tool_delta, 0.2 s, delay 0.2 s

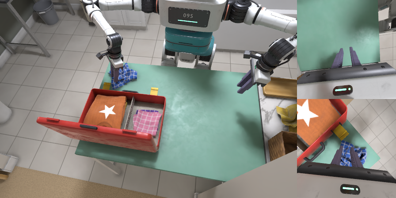R -283 862 664, -23 97 -12, -47 -1 88, 31. L 364 770 488, -20 98 4, 19 0 98, 26. Base. Camera 932, -8 86 50, 100 9 0

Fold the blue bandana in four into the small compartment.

R503500510502504496500 B500500500
